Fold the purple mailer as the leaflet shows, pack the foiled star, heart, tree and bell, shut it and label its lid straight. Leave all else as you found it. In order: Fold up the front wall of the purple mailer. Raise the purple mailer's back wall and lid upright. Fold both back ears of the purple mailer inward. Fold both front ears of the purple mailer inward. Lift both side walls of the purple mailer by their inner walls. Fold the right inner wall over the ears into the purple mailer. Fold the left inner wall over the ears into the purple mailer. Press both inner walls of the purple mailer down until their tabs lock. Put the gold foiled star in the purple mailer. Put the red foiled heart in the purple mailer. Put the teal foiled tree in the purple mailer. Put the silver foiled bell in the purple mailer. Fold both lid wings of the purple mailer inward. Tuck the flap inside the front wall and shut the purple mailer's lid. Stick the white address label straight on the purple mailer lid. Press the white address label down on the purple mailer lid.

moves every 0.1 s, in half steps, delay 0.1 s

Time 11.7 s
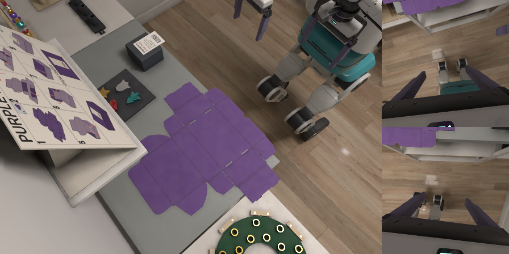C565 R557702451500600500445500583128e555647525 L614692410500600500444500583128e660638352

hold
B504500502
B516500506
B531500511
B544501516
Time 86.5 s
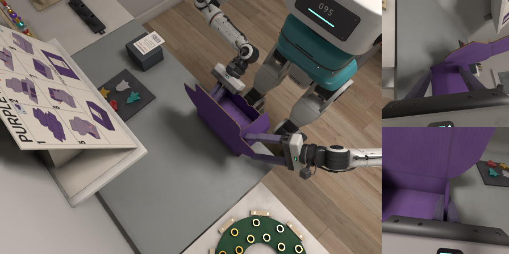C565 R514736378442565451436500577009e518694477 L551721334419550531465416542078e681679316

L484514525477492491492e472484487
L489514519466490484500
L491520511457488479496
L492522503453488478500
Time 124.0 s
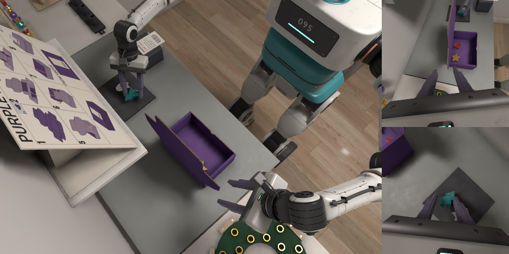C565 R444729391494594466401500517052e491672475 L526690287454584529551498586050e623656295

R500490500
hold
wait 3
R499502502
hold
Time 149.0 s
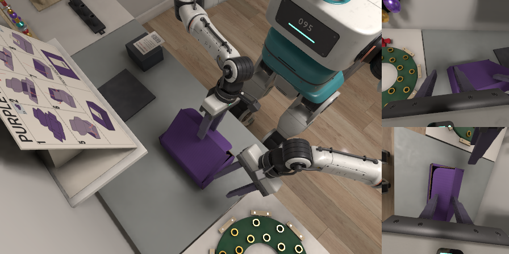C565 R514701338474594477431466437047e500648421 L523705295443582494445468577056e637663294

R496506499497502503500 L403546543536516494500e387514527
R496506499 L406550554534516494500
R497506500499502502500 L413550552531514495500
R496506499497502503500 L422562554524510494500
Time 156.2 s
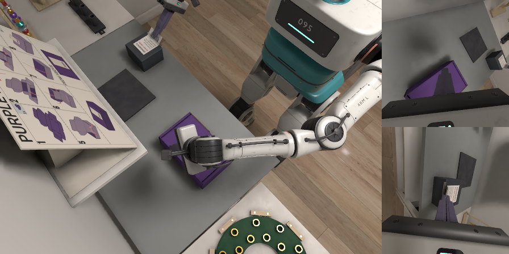C565 R464718457446572456445430454000e551654539 L487706327463586534474455585000e585657318

hold
R502496501
R502480501
R503458503
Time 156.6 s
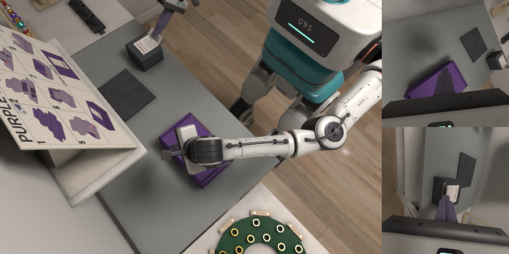C565 R464718457446572456445430454000e551654539 L487706327463586534474455585000e585657318

R515446513
R526438522e552494507 Le500500500
R535428530e567498505 Le500500500
R537422531e567498502 Le500500500
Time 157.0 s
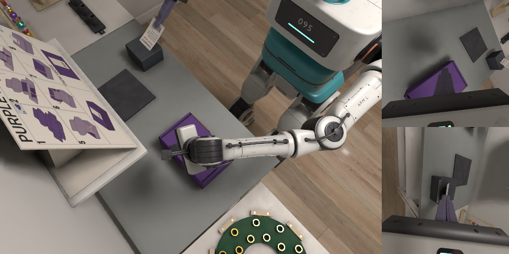C565 R468705460446572456445431454000e558652540 L487706327463586534474455585000e585657318

R526450519
R509484505
hold
hold
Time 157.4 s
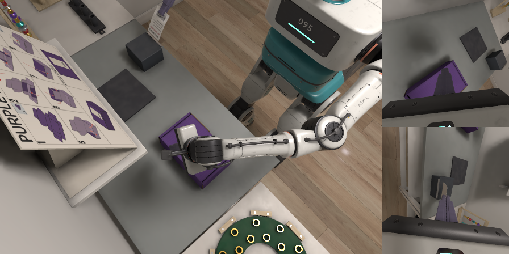C565 R472697464446572456445431454000e567651540 L487706327463586534474455585000e585657318

hold
hold
R480496449501500498500
R461494398503500497500e360486486
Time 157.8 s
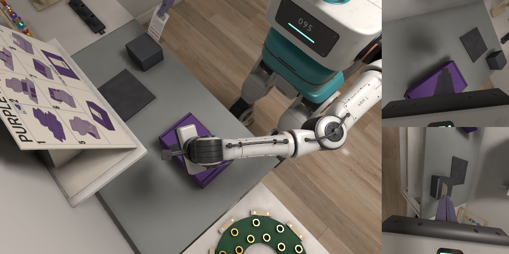C565 R472697463446572456444431454000e567651540 L487706327463586534474455585000e585657318

R456494373504500495500e330496468
R465492375504500495500e334504445
R489492375504500495500
R512496371504500495500
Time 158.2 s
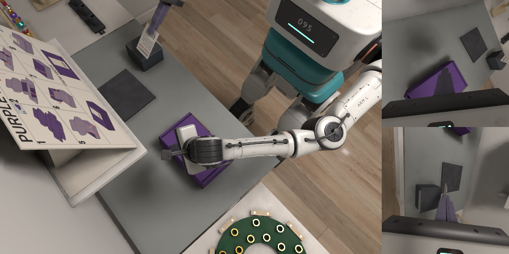C565 R463695436450575458442434452000e534650534 L487706327463586534474455585000e585657318

R530498373503500497500
R540498376503500497500
R545500376503500497500
R547500377503500497500e413500365 Le500500500
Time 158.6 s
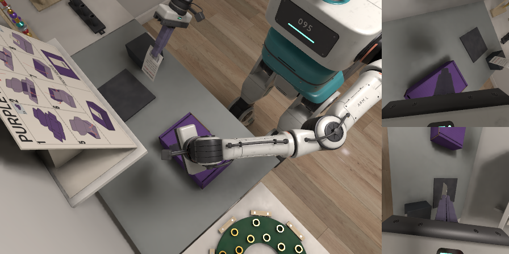C565 R470695408452578460440438450000e506652513 L487706327463586534474455585000e585657318

R551502378500498497500
R554500378497498500500
R556504379497498503500
R557504381496496505500
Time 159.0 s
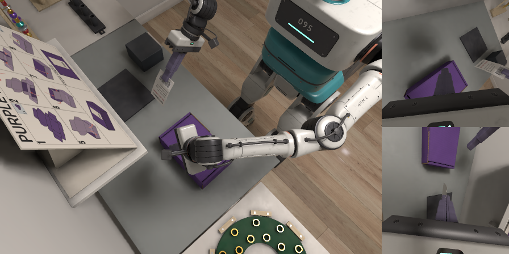C565 R481695382453579460440438450000e490652483 L487706327463586534474455585000e585657318

R560504380496496505500e493496363
R559502382496498505500
R557502381496498505500
R555506384495496503500
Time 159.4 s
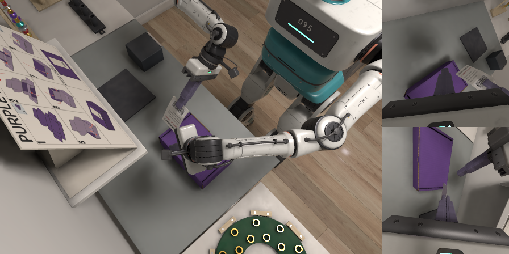C565 R493696355450576458443435450000e488652452 L487706327463586534474455585000e585657318

R546522406
R535538435496498502500
R525542474 L508504506
R522538505 L515510513
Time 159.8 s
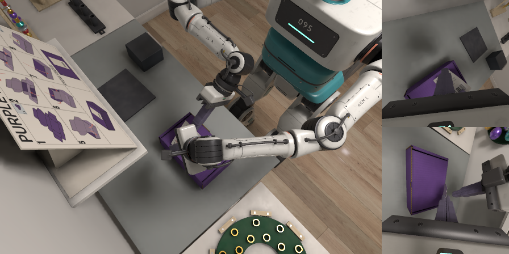C565 R502702337450574456444433451000e494655431 L487706327463586534474455585000e585657318

R521536518500498500500 L517516514
R518536518 L515518513
R517538517 L514520512500498500500
R515540516 L514518512
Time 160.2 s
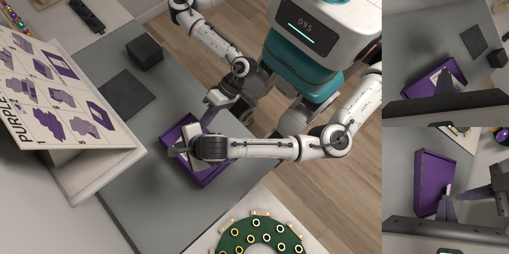C565 R506710341450574456445433451000e495660430 L491710330463586534474455585000e589661314

R512540513e502512501 L514520512
R509536508e500512503 L511522512
R503520503 L509526508
R502508501 L508532506
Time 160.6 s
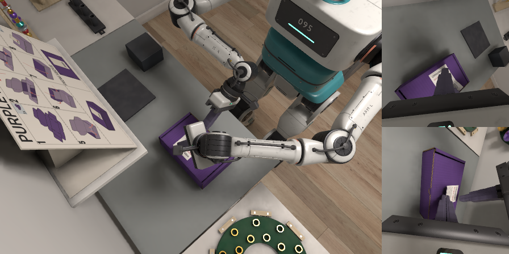C565 R509718343450574455445433451000e495663431 L493715332462586534473455585000e593664312

L506534505
L505532504
L503518503
L502508501
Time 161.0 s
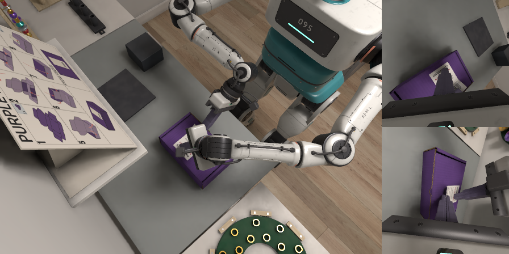C565 R509718343450574456445433451000e495664431 L494721333462586534473455585000e595668312

hold
hold
R500500500500500500510
R500500500500500500508
hold
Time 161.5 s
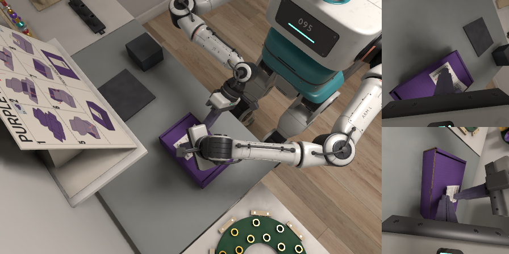C565 R509718343450574456445433451000e495664431 L494721333462586534474455585000e595669311

hold
R500498500500500500503
L500506500
R502498501
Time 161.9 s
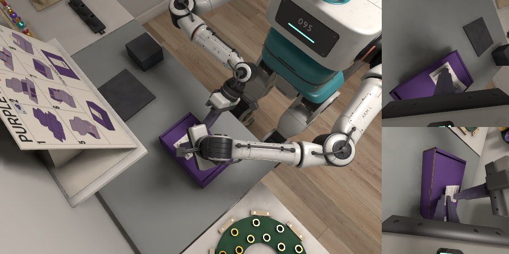C565 R509718343450574456445433451006e495664431 L495721334462586534473455585000e595669311

hold
hold
R498500499
R509490508
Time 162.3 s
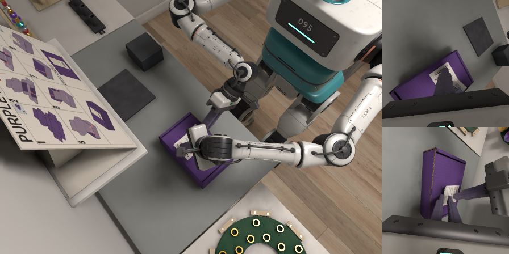C565 R509718343450574456445433451013e495664431 L495721334462586534473455585000e595669311

R530470526
R543458539500500500503 L500498500
R544458540 L500486500
R515466550502500494508 L514482512
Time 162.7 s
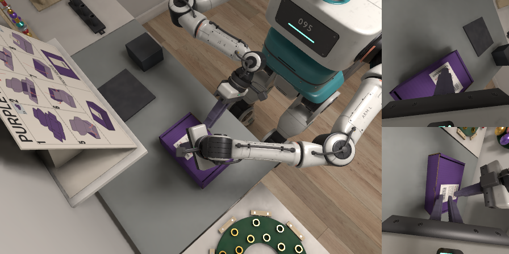C565 R516711349450574455445433451016e495662431 L495720333462586534473455585000e595669312

R469480568506498487500 L538490535e536498473
R434490580508496481509 L543506539
R424492583509494477500 L523520522
R424492583509494477509e485480647 L508522506
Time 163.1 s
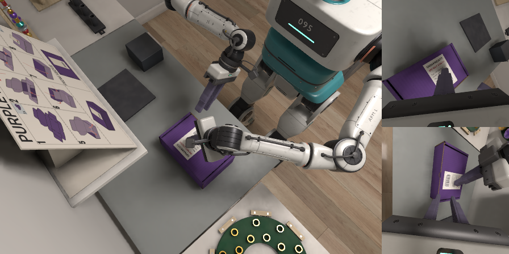C565 R508707364459581458439441447033e489659447 L501720339462586533473455585000e600668307

R426494584510496479500
R426492584510496479508 L502498501
R424492583510496479500 L502486501
R441494563507496482500 L512482513
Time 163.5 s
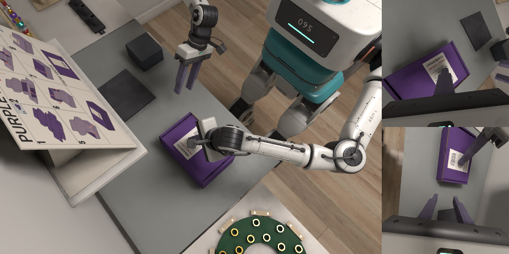C565 R492705383475589462433456441050e489656477 L502721340462586534473455585000e601670307

R474496530 L537490534
L543508536
L526520519
L508520506
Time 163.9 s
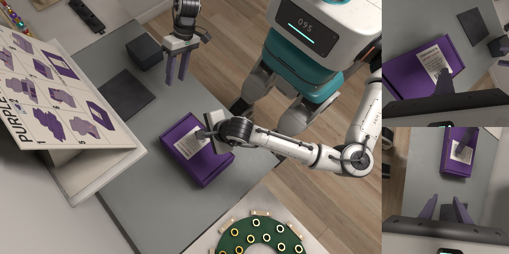C565 R487704389481591464431461439050e491655487 L508720346462586534473455585000e606670305

hold
L500492503
L500468503
L513446490497498500510
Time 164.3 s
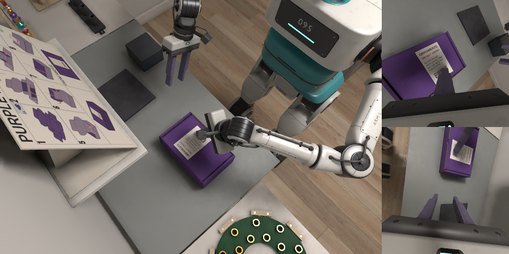C565 R487704389481591464431461439050e491655487 L509720346462586534473455585000e607671304

L543438471491490498509
L570450452487482497518e562458464
L587470438484478497500
L594486430483476499521
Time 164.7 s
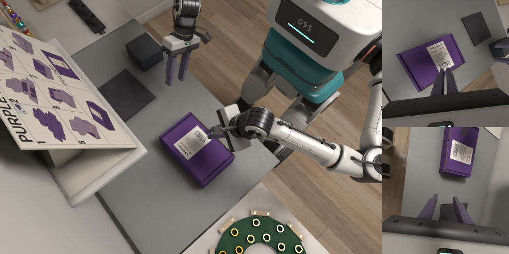C565 R487704389481591464431461439050e491655487 L520709339460589523465462585008e614664299

L596490427481476497500
L598488426483474496514
L598488426483474496500
L598490426481474494511
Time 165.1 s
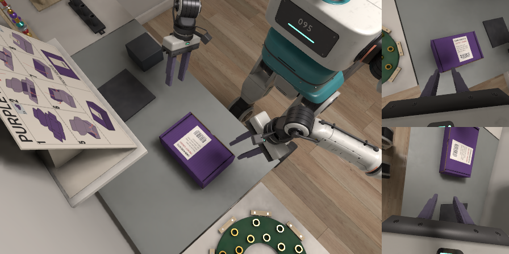C565 R487704389481591464431461439050e491655487 L541706323459591503448473581039e634660294

L596490424481474494500e588474501
L575490440485480495500e570480504
L536496473
L508502494498498499500
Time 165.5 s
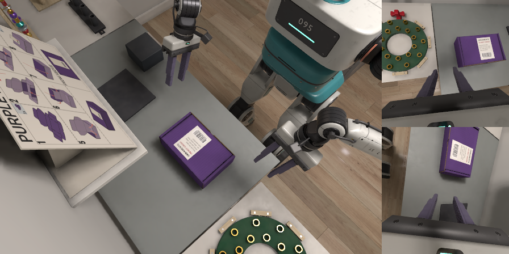C565 R487704389481591464431461439050e491655487 L559704309462591486435484574050e653656294

hold
hold
hold
hold
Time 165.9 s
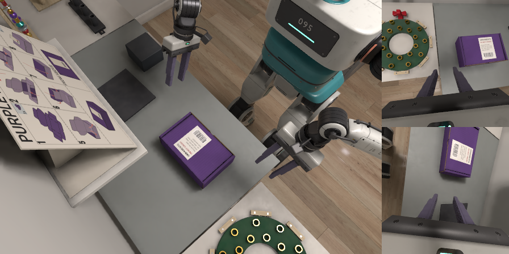C565 R487704389481591464431461439050e491655487 L559704309462591486435484574050e654656294

hold
hold
hold
hold
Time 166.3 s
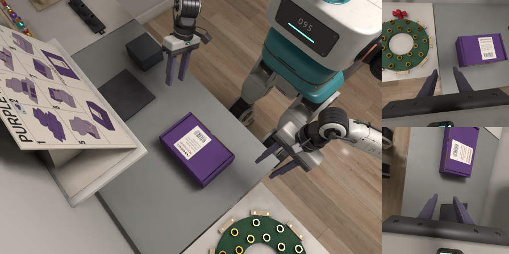C565 R487704389481591464431461439050e491655487 L559704309462591486435484574050e654656294

done
